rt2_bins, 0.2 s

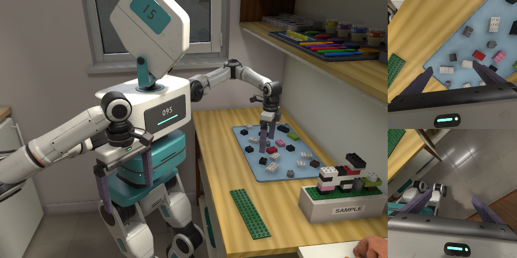R 278 -290 262, 0 0 -100, 0 -100 0, 128. L 337 430 117, 0 1 -100, -18 98 1, 128. Base. Camera 822 -655 775, -58 68 -45, 77 64 -2

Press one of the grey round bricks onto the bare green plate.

0 128 128 128 128 128 128 0 128 136 130 130 127 133 0 128 128 128
